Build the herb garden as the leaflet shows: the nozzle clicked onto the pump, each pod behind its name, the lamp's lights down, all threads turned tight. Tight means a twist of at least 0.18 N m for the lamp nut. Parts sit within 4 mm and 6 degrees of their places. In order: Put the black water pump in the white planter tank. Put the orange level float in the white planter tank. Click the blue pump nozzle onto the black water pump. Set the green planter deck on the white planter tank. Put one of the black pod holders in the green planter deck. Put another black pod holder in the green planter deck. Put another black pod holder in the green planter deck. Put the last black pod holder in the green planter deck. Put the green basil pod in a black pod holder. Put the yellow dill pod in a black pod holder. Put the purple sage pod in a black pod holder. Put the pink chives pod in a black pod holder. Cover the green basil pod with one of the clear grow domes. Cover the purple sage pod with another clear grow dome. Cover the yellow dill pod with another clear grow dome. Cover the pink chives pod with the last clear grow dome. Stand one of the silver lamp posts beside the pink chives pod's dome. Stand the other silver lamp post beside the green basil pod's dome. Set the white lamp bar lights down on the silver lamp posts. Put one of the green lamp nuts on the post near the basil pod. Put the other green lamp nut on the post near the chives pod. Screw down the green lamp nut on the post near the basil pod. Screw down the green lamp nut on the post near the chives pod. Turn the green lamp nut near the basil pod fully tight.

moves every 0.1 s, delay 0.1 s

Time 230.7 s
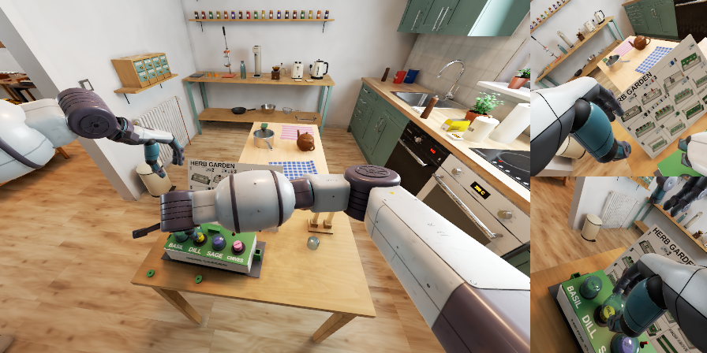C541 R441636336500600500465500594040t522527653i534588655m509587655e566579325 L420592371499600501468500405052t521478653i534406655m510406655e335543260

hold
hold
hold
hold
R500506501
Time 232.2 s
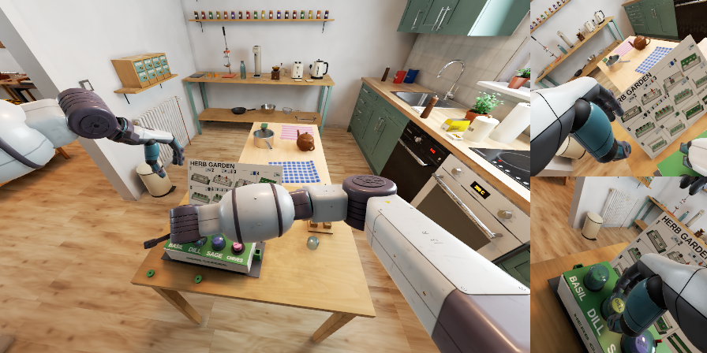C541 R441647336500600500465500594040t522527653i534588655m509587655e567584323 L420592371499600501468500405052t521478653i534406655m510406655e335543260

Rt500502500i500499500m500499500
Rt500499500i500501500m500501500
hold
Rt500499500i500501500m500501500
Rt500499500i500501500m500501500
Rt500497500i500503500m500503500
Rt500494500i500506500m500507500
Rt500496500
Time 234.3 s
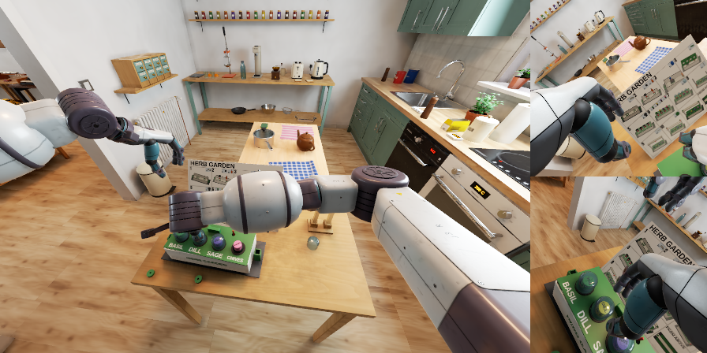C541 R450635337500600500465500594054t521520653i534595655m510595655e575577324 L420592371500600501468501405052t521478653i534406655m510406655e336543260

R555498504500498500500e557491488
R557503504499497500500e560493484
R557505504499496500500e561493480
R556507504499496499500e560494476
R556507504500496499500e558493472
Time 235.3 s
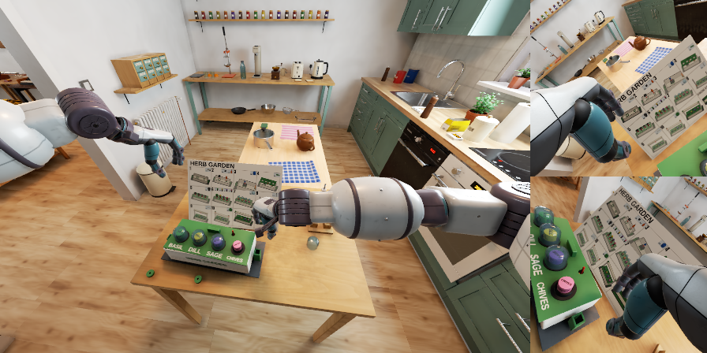C541 R509642341500600500451500587054t521520653i534595655m510595655e635569296 L420592371499600501468501405052t521478653i534406655m510406655e335543260

R555513505500496500500e540490459
R555516504500496500500e536490460
R554518503500496500500e533490461
R553518503499496500500e529490462
R551518503499497500500e524491465
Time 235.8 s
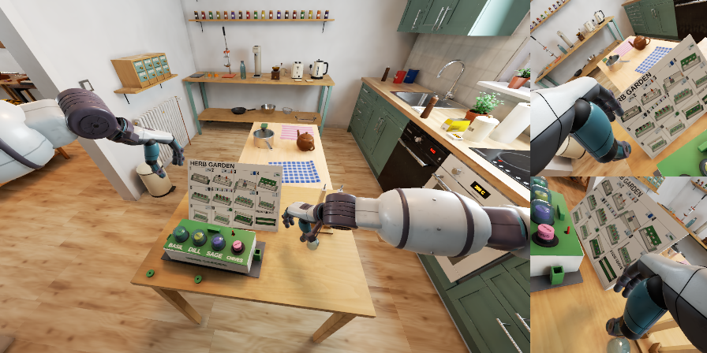C541 R535649342500600500445500584054t521520653i534595655m510595655e651565278 L420592371499600501468500405052t521478653i534406655m510406655e335543260

R544518503500498500500e518493472
R534518502500498500500
R519516502
R507515501
R501511500
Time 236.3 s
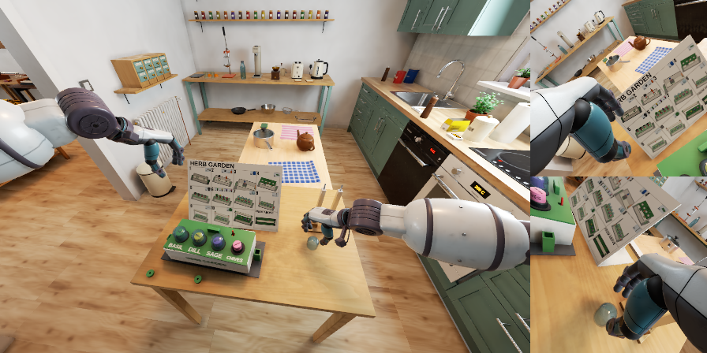C541 R552658344499600500442500581054t521520653i534595655m510595655e659562265 L420592371499600501468501405052t521478653i534406655m510406655e335543260

hold
hold
hold
R500506500
R500513501t500497500i500503500m500503500
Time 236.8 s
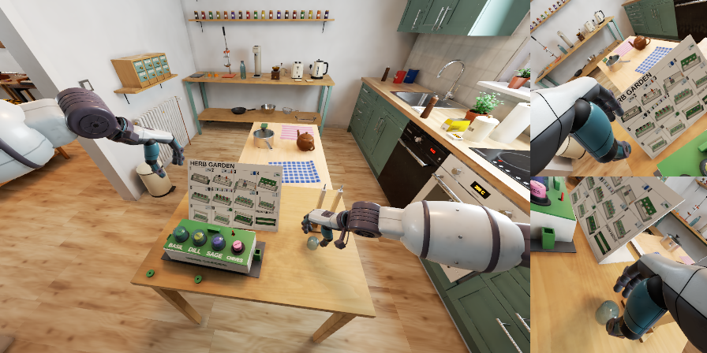C541 R553660344500600500442500582054t521520653i534595655m510595655e659564265 L420592371499600501468501405052t521478653i534406655m510406655e335543260

R500518501
R500518501
R500517500
R500514499
R500508500
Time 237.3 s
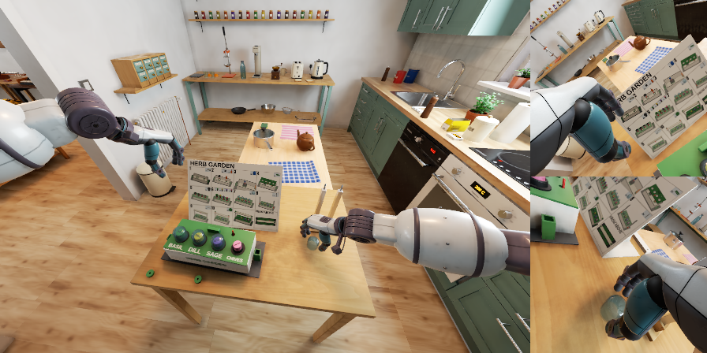C541 R553670344500600500442500582060t521518653i534598655m510598655e658569266 L420592371499600501468500405052t521478653i534406655m510406655e335543260

hold
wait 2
Rt500505500i500496500m499495499
Rt500506500i500495500m499494499
Rt500506500i500495500m500494500
Rt500504500i500494500m500495500
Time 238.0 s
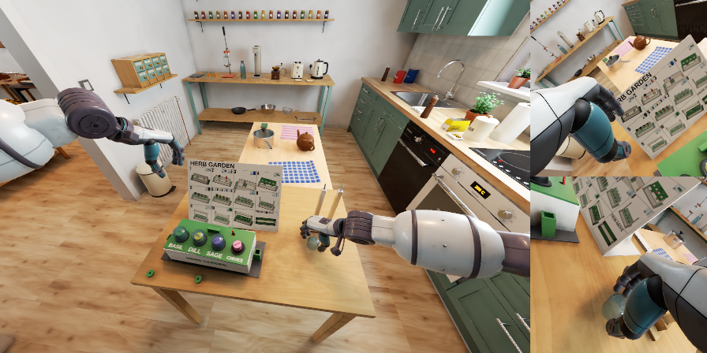C541 R553670344500600500442500582051t521522653i534594655m509593654e657570266 L420592371499600501468500405052t521478653i534406655m510406655e335543260

Rt500504500i500494500m500495500
Rt500504500i500494500m500495500
Rt500504500i500494500m500495500
Rt500499500i500499500m500495500
Rt500503499i499498499m500499499
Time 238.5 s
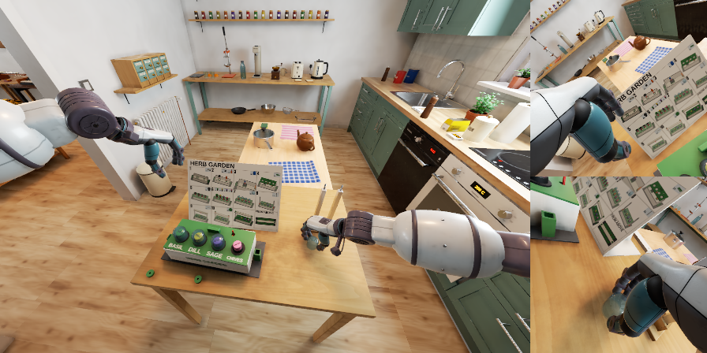C541 R553670344500600500442500582041t521525654i534588655m509587655e657570266 L420592371499600501468500405052t521478653i534406655m510406655e335543260

Rt501508499i499497499m500499499
Ri499496499
Rt501508499
R500495500
R499486500m500498499e502490501
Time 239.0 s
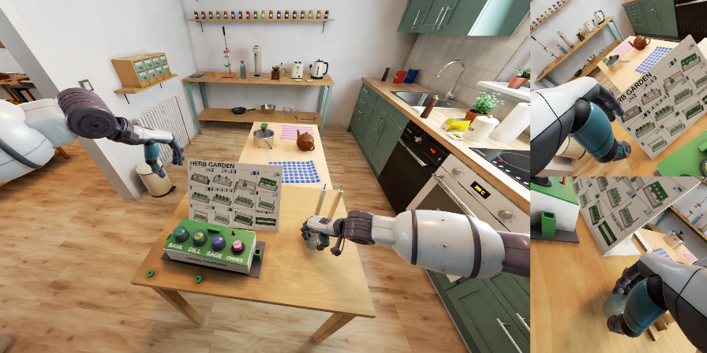C541 R553670344500600500442500582040t521526653i534587655m509586654e657570266 L420592371499600501468500405052t521478653i534406655m510406655e335543260

R492476499e501487504
R480470497e497490509
R468469495e492495516
R460470494e487498522
R455475492t500508499m500497500e482502527
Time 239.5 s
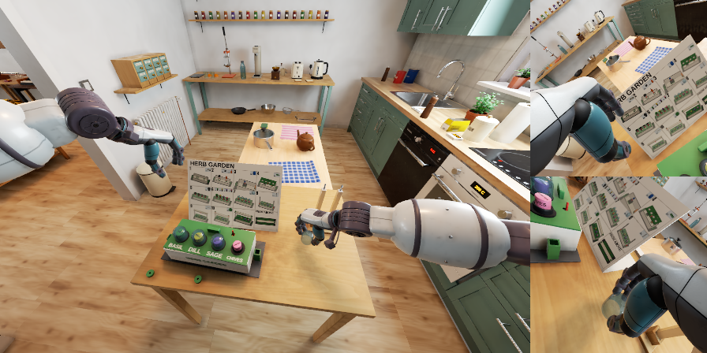C541 R541655342500600500442500582040t521526653i534587655m509586654e655565272 L420592371499600501468500405052t521478653i534406655m510406655e335543260

R452477492e478503531
R452479491
R452479491
R452480491e470504534
R451482490e466502536
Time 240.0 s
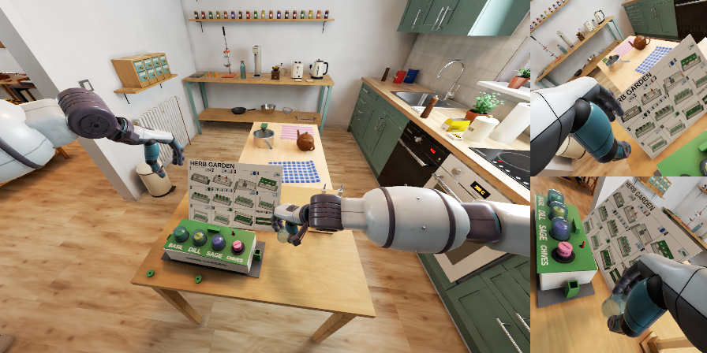C541 R518645338500600500442500582040t521526653i534587655m509586655e645567285 L420592371499600501468500405052t521478653i534406655m510406655e335543260

R451482490
R451483490
R451485489e458503533
R451486489e456501532
R457489490
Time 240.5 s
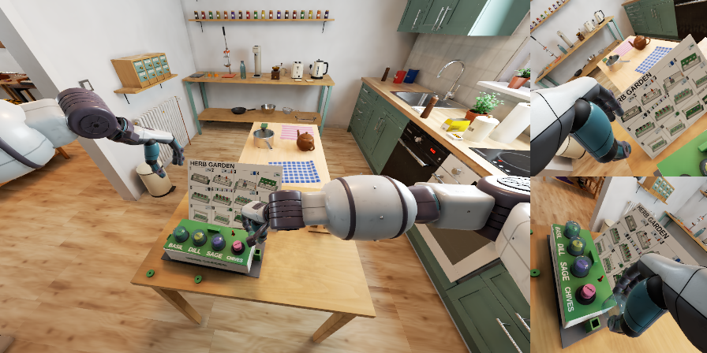C541 R489635332500600500442500582040t521526653i534587655m509586655e621569307 L420592371499600501468500405052t521478653i534406655m510406655e335543260

R465495492
R477502494
R490509497
R499511500
R501506500
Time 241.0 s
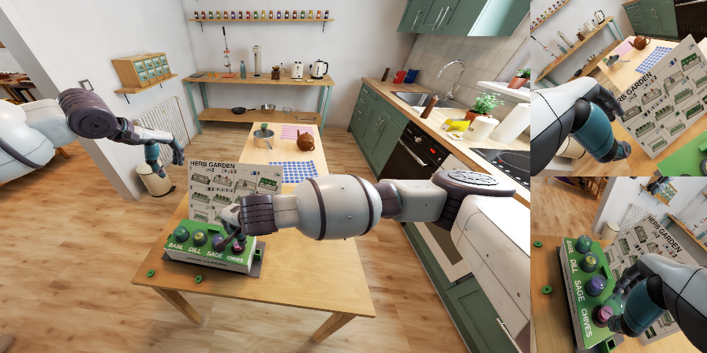C541 R479636329500600500442501582040t521526653i534587655m509586655e611573313 L420592371499600501468500405052t521478653i534406655m510406655e335543260

hold
hold
hold
R499505499
R500511497e498504500
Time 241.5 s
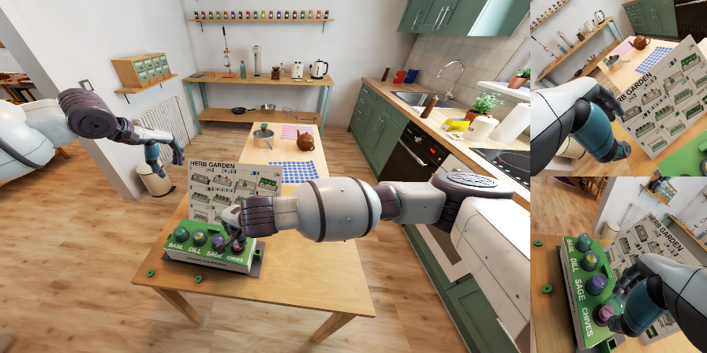C541 R478638329500600500442500582040t521526653i534587655m509586655e610574312 L420592371499600501468501405052t521478653i534406655m510406655e335543260

R500516497
R500516499
R500516500
R500515500
R500510500
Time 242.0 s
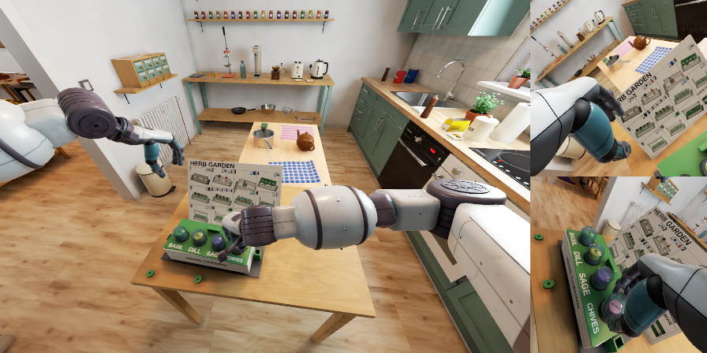C541 R478646328500600500442500582040t521526653i534587655m509586655e610579311 L420592371499600501468500405052t521478653i534406655m510406655e335543260

hold
hold
hold
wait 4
Lt500504501i499495501m499505497
Lt500514502i496483502m498522485
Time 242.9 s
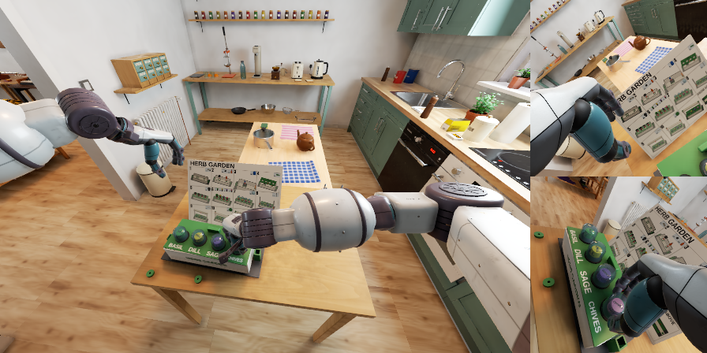C541 R478647328500600500442500582040t521526653i534587655m509586655e610579311 L420592371499600501468500405054t521479654i534404655m509407654e335543260

Lt500526500i492476500m498536462
Lt500528498i492475498m500530451
Rt502508499m500497499 Lt500521497i492482496m501515462
Lm501503479
Lm500500490
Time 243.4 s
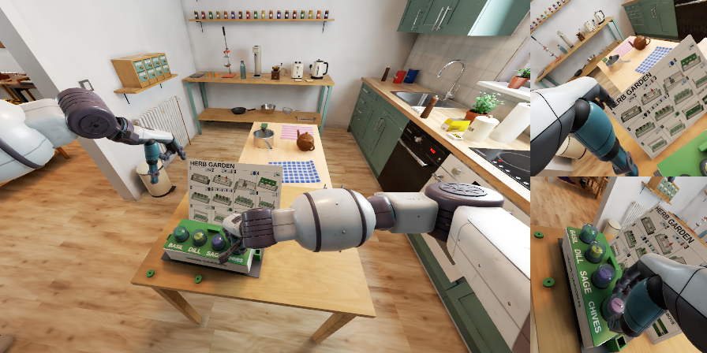C541 R478647328500600500442500582040t521526653i534587655m509586654e610579311 L420592371499600501468500405085t521513652i522371653m508446597e335543260

hold
hold
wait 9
Rt500505499i500497499m500498499 Lt500492502i500509502
Rt500501500i500499500m500499500 Lt500489502i500512502
Rt500499500i500501500m500501500 Lt500487501i500513501
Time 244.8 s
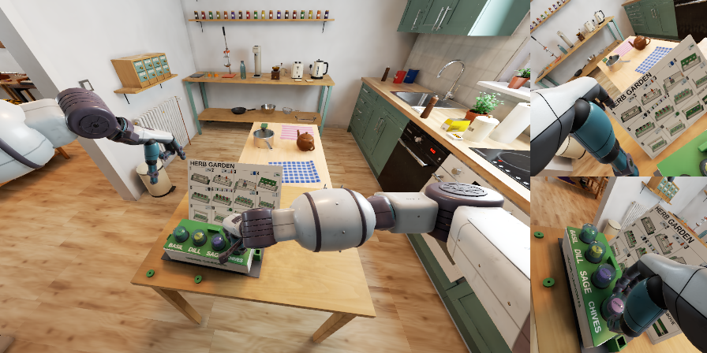C541 R478647328500600500442500582040t521526653i534588655m509586654e610579311 L420592371499600501468500405079t521510653i522376654m508445593e335543260

Lt500489500i500511500
Rt500499500i500501500m500501500 Lt500490500i500510500
Rt500499500i500501500m500502500 Lt500491500i500510500
Rt500496500i500504500m500505500 Lt500490500i500510500
Rt500496500i500505500m500507500 Lt500490500i500511500
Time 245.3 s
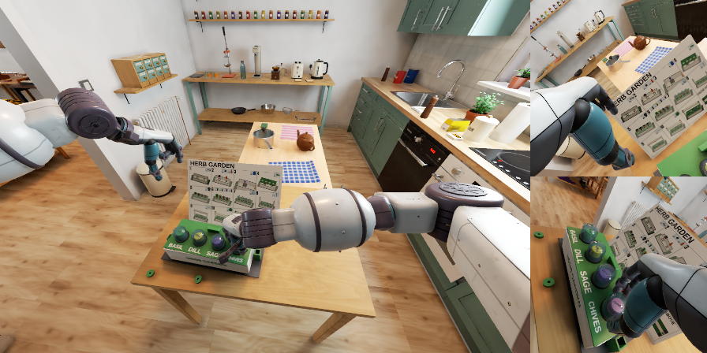C541 R478647328500600500442500582046t521523654i534590655m509589654e610579311 L420592371499600501468500405049t522490654i522397655m508445593e335543260

Rt500498500m500505500 Lt500491500i500511500
Lt500491500i500511500
Lt500491500i500506500
Lt500491500i500505500
Lt500501500i500502500
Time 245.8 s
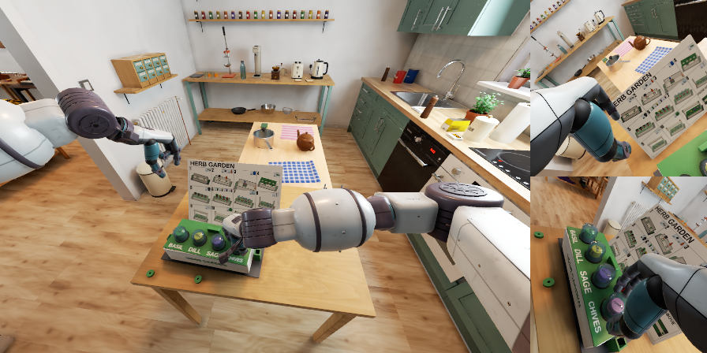C541 R478647328500600500442500582052t521521654i534594655m509594655e610579311 L420592371499600501468500405028t522476654i522410655m508445592e335543260

Lt500498499i501507499m500500499
Lt500498500i500503500m500500501
Lt500495500
Lt500495500
Lt500497499i500503499m500500499
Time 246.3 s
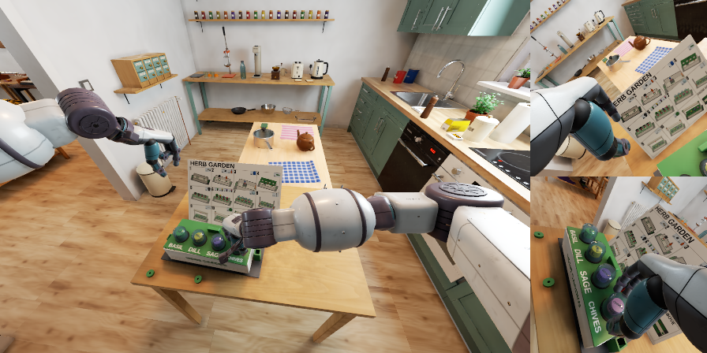C541 R478647328500600500442500582052t521521654i534594655m509594655e610579311 L420592371499600501468500405022t522472653i522413655m508446593e335543260

Lt500498500i500501500m501500500
hold
R500496500 Li500499500m500500501
R500486500e499489504
R501477500e500483505 L501498500
R503473500e503481503 L504493499
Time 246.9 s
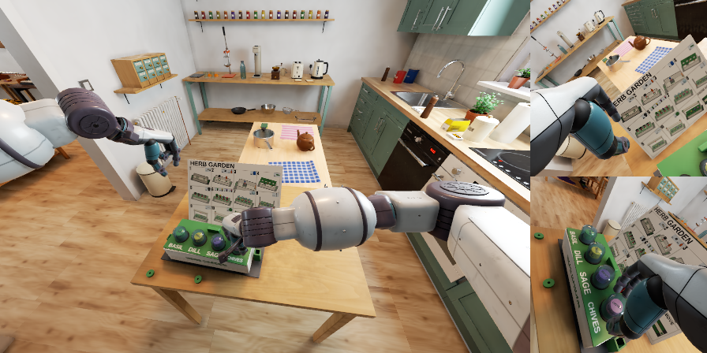C541 R478644328500600500442500582052t521521654i534594655m509594655e610578311 L420592371499600501468500405020t522470653i523414654m509446593e335543260

R511473501 L512491499500501500500
R526474504 L526493499500504500500
R541477505 L541498498500507500500e509496525
R550478507500502500500 L552501498500510500500
R553480507499504500500e546477470 L557502498500513500500
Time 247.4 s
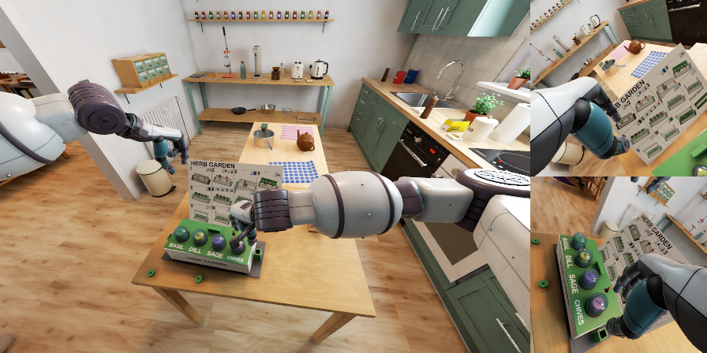C541 R491629330500600500442500582052t521521654i534594655m509594655e626566304 L433589370500600501461501408020t522470653i523414654m509446593e339542270

R553482506499505500500e545477466 L558503498500514500500
R553482506500506500500e543479463 L556503498500515500500
R553483506500507499500 L556504498500516500500
R554483506499507499500 L556505498500517500500
R554482507499507500500 L557503499500517499500e529499540
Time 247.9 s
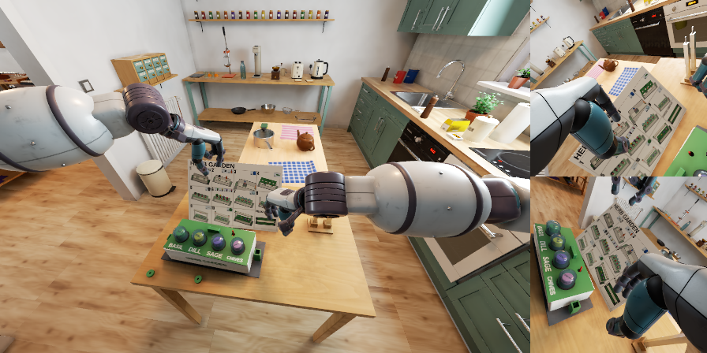C541 R517621333500600500450500587052t521521654i534594655m509594655e645557289 L461591369499600501440500420020t522470653i523414654m509446593e348542288

R554484507500508500500 L557504499500518499500e530498539
R554484506500508499500 L557504499500518500500e533500539
R553484505500508499500 L557505498500518500500e536503539
R553482507500508500500 L557503499500519499500e538503537
R554485506499508500500 L556505499500519499500e540504536
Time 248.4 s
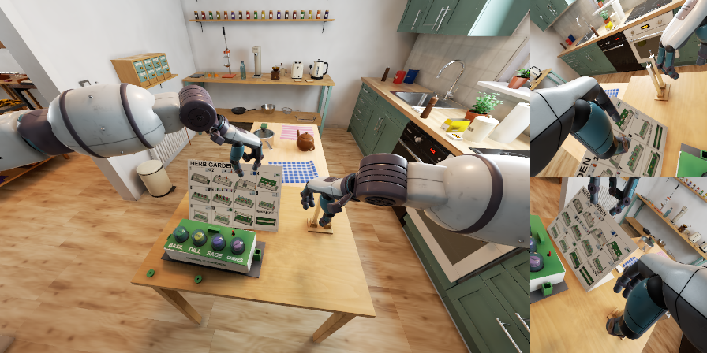C541 R545612336500600500463500593052t521521654i534594655m509594655e661549264 L492593369499600501417500444020t522470653i523414654m509446593e365542309

R554484506500508500500 L556503499500518499500e542504534
R554484506500508499500 L557503499500518500500e546505533
R554483506500508499500 L557503499500518500500e549506531
R554484505500508500500 L557504499500517500500e550506529
R554485505500507500500 L556506499500516499500e552508526
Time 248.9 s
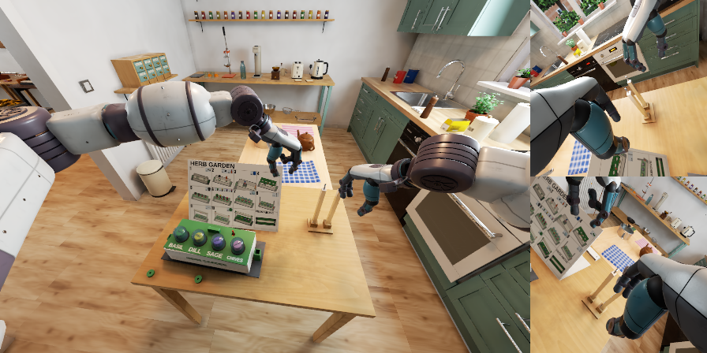C541 R574603340500600499477501597052t521521654i534594655m509594655e670545241 L522595368499600501403499475020t522470653i523414654m509446593e389544328

R554485506500507500500 L557504500500515499500e553507523
R553484506500506500500 L557503500500514499500e555506520
R553486505500506499500 L556505499500513500500e557508518
R552487505500505499500 L556505499501512500500e557507515
R545491504500504500500 L554505500501509500500e554506511
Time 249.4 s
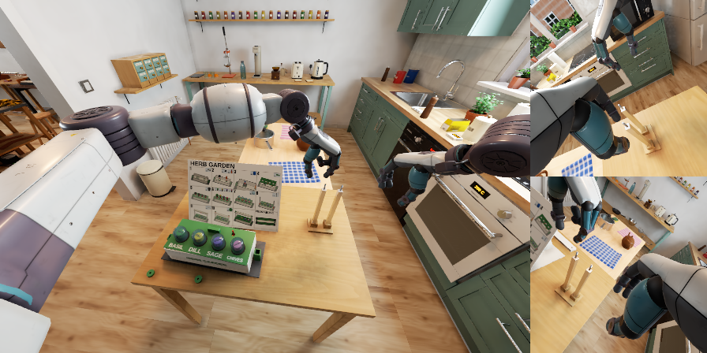C541 R603595343500600499489501599052t521521654i534594655m509594655e674543223 L552598368499600500400499503020t522470653i523414654m509446593e419548340

R533496503 L546505500500505499500e546504507
R519500502 L534506500
R507501501 L517510500
L505511500
L499507501
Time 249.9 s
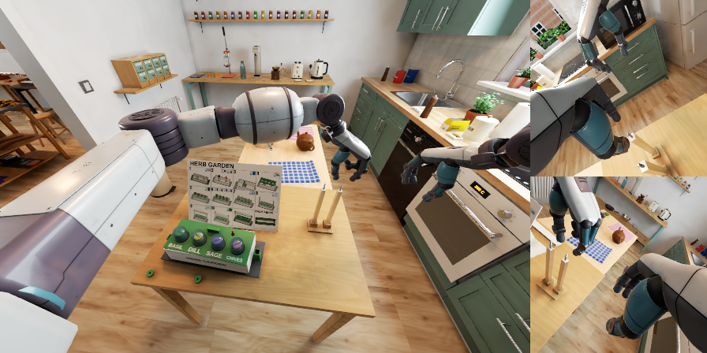C541 R618593344500600499493501600052t521521654i534594655m509594655e674543216 L574601367500600500401500512020t522470653i523414654m509446593e440551343

R499500500
L500500500
hold
hold
L500511500
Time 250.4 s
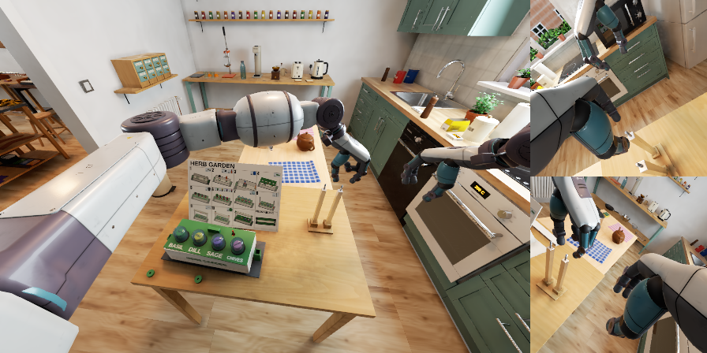C541 R618593344500600499493501600052t521521654i534594655m509594655e674543216 L574603368500600501401500512020t522470653i523414654m509446593e440552343

L500521500
L500527500
L500525500e501509499
L500525499
L501520500501499500500
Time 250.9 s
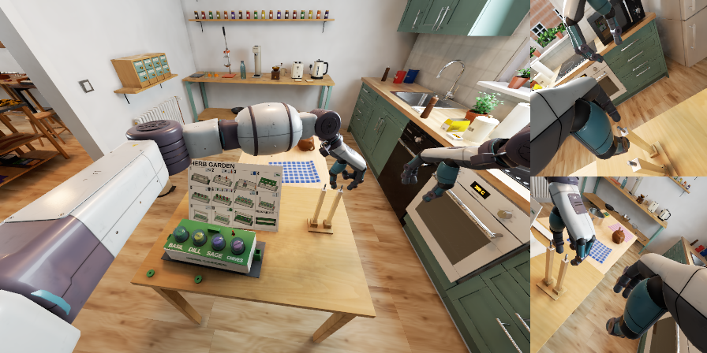C541 R618593344500600499493501600052t521521654i534594655m509594655e674542216 L574614367500600500401500512020t522470653i523414654m509446593e441558342

L500513500
hold
hold
hold
Lt500498500
Lt499495500i500503501
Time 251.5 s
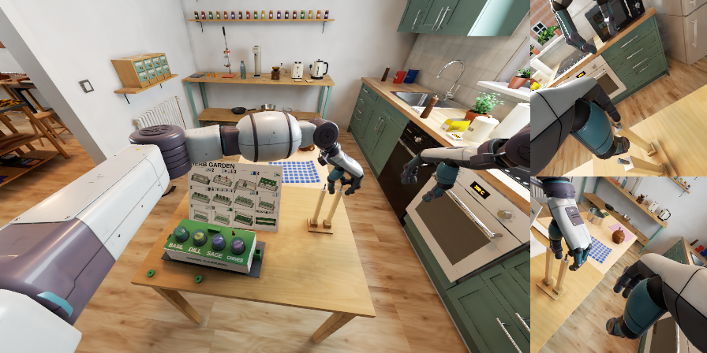C541 R618593344500600499493501600052t521521654i534594655m509594655e674543216 L574619368500600501401500511020t522470653i523414654m509446593e441560342

Lt499495500
Lt500495500i501505500
Lt500496500i501507500
Lt500496500i500507500
Lt500496500i500506500
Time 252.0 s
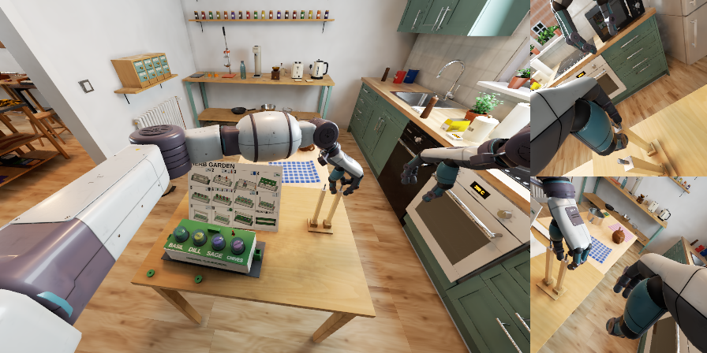C541 R618593344500600499493501600052t521521654i534594655m509594655e674543216 L574619368500600501401500511008t521462653i523422655m509446593e441560342

Lt500495500i501507500
Lt500495500i501507500
Lt500499499i500502499
Lt501490497i502510496m500500498
Lt502480493i503519492m500501496
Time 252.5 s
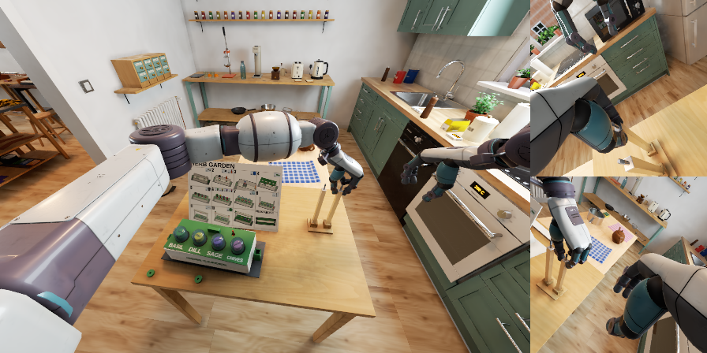C541 R618593344500600499493501600052t521521654i534594655m509594655e674543216 L574619368500600501401500511003t521459653i524427655m509446593e441560342

L500498500t503474491i505525490
L500490500m500500496
L500481500m500500496
L500469499m500500496
L499461498m500500496e500479502
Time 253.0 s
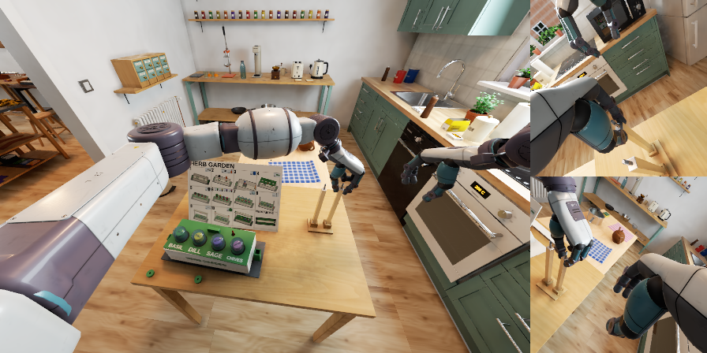C541 R618593344500600499493501600052t521521654i534594655m509594655e674543216 L574614367500600501401500511000t522458653i531429655m509446587e440558342

L496466496e497481502
L491483493t508477491i497524489m500500496e491489500
L479495488500501501500e479495499
L469493483501501502500t511478492m500499497e467492496
L460495476502501503500e460491494
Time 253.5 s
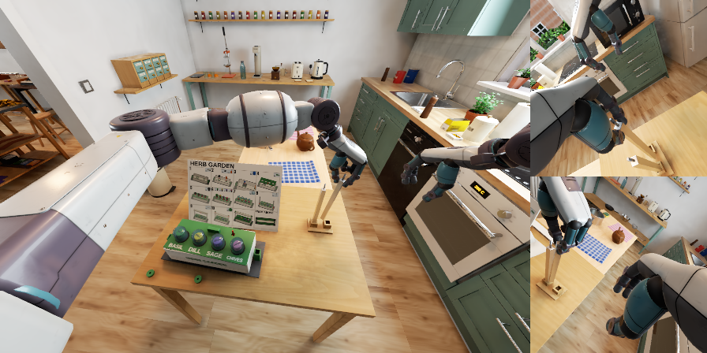C541 R618593344500600499493501600052t521521654i534594655m509594655e674542216 L568602364500600502401499512000t518455652i534430655m509446581e435551342

L457494471503501503500t512478492i495525489m500499498e457489492
L456496469503501503500e457489490
L457497469504502504500
L457498470504502505500t512477491i497526488m500499499
L457499470504502505500
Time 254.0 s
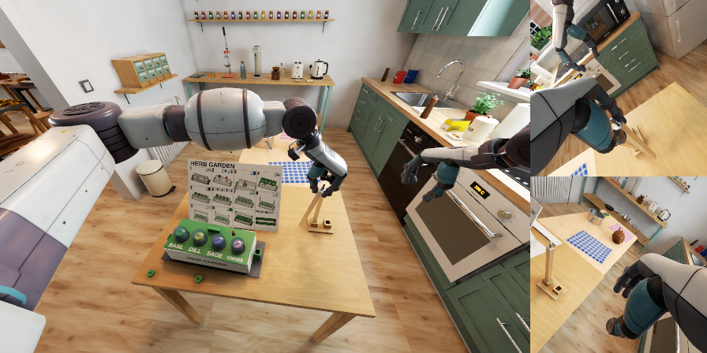C541 R618593344500600500493500600052t521521654i534594655m509594655e674543216 L545600349494599510401493514000t521456652i531429655m509445579e413545338

L457500469504501505500i499525489e463489485
L458500467504501504500i503523491e464489484
L458499467504502504500t503474491i504522491e465491483
L458501467504502505500e466494482
L459502468504501504500t500475491e467494480
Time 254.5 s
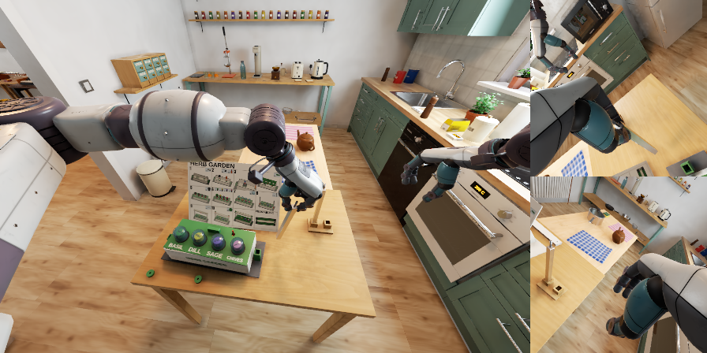C541 R618593344500600499493501600052t521521654i534594655m509594655e674543216 L520600330487597520402484515002t529458653i524428655m509444578e389540328

L462503469503501503500
L468506473502501503500
L477508480
L488512489
L496514496t499476491i504524490
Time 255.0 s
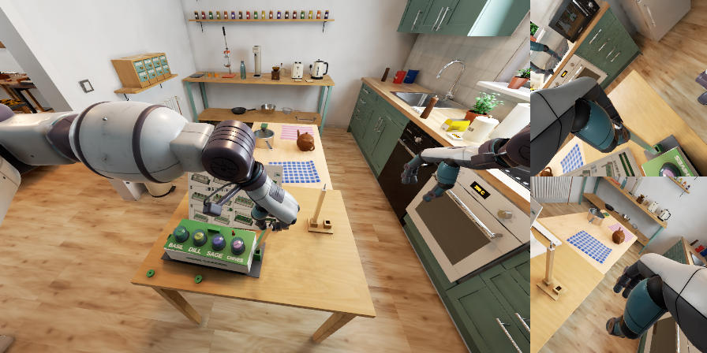C541 R618593344500600499493501600052t521521654i534594655m509594655e674543216 L506602319485596524403481515002t528458653i524428655m509444578e378540320

L500509500
hold
L500500500
hold
hold
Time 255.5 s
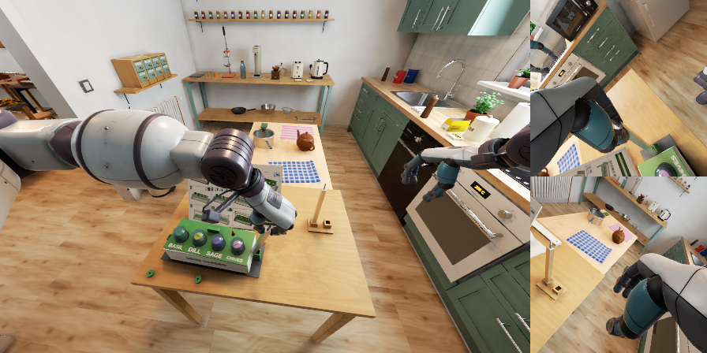C541 R618593344500600499493501600052t521521654i534594655m509594655e674543216 L505606318484596523403480516002t526457653i524427655m509444578e376542319

hold
hold
Lt500476491i505525490
hold
L500500500500501500500
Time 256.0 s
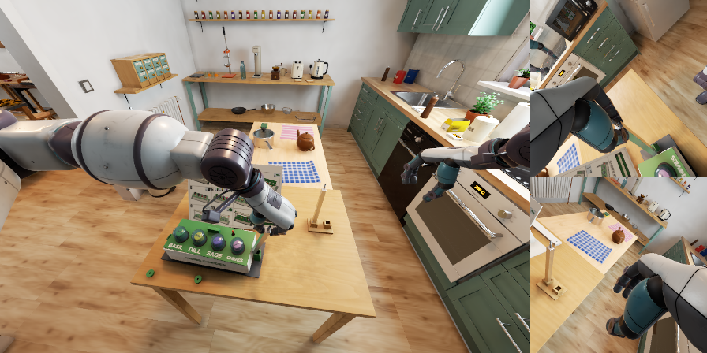C541 R618593344500600499493501600052t521521654i534594655m509594655e674543216 L505606318484596523403480516001t524457653i529428655m509444578e376542319

L500500501500503500500
L500500501499504501500i498526489
L499501502499505501500
L499501502499505501500t506477491i501525489
L500501502499505501500
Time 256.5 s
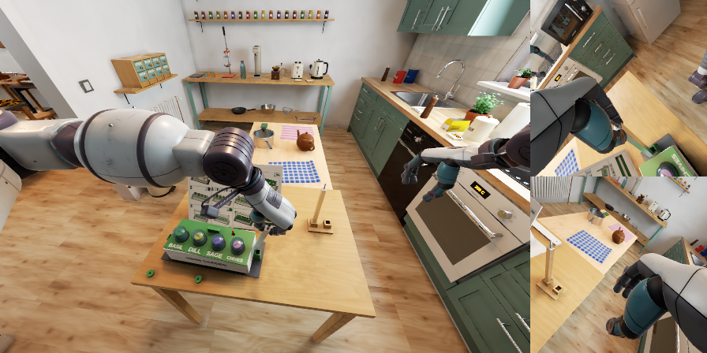C541 R618593344500600499493501600052t521521654i534594655m509594655e674543216 L505606319485596523405479523002t521458653i524428655m509444578e376543319

L500501501499505502500e504496503
L500501501499505502500
L500500501500505501500t505475491i504523490
L499501501500505501500
L499501501
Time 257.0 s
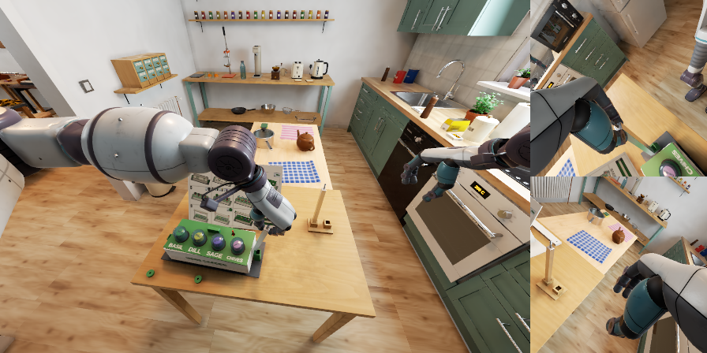C541 R618593344500600499493501600052t521521654i534594655m509594655e674543216 L505607320485596524408477532002t522458653i524428655m509444578e378542320

L500502501499501500500
L500504500
L500504500
L501503499
L502501497
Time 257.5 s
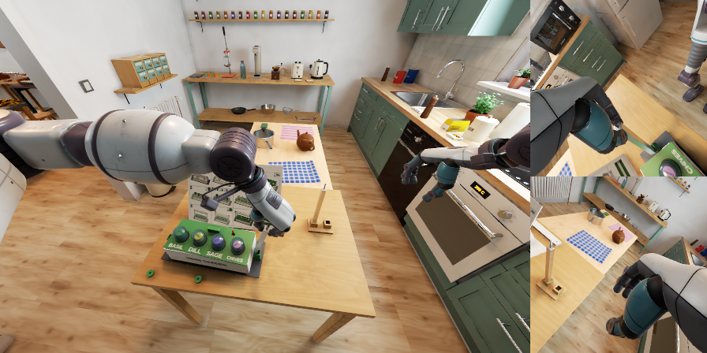C541 R618593344500600499493501600052t521521654i534594655m509594655e674543216 L505608320485596523408478533002t522458653i524428655m509444578e378543320

L503501495
L504500495
L500499500499500499500
L494498509495500496500
L488498517491500494500
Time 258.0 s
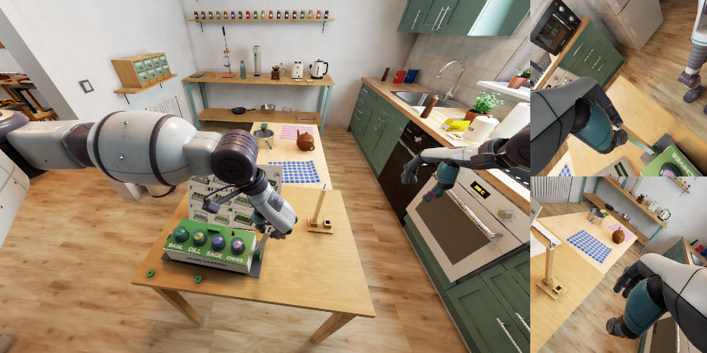C541 R618593344500600499493501600052t521521654i534594655m509594655e674543216 L505608319486597522408479534002t522458653i524428655m509444578e378543321

L484498522490500493500
L482500525489500492500e478510481
L482503527489500492500e481511483
L486504522491500494500e488510488
L492505511
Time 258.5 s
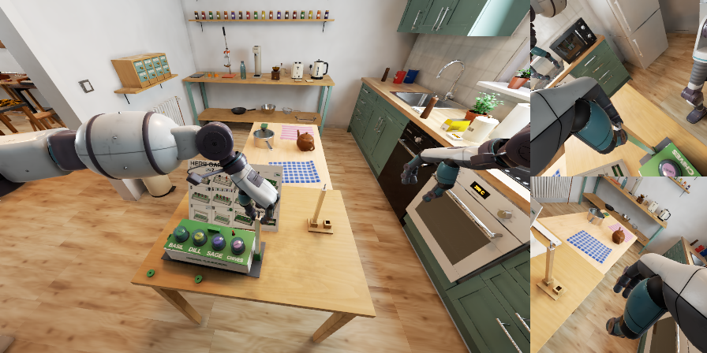C541 R618593344500600499493501600052t521521654i534594655m509594655e674543216 L498607330500600503407498536002t522458653i524428654m509444578e368548312

hold
L500504500500500500500
hold
hold
L500498500
